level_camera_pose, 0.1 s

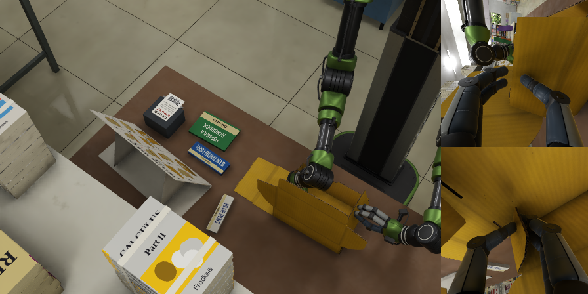R 195 1695 789, -17 95 -26, 45 -16 -88, 0, tips 0 -3 140, 12 10 148, -12 7 146. L 403 1569 699, -82 10 56, 9 99 -6, 20, tips 0 18 144, 12 -19 146, -12 -19 147. Base. Camera 1730, -3 85 52, 100 3 0
R549924447483595474545484412000t500500500i500500500m500500500 L601892425418510556509599494020t500500500i500500500m500500500 B500500500

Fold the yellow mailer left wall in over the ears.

R549925448484595475546485412000t500523486i500472484m500475487 L603903423417509556507600495021t500501501i500499500m500500501
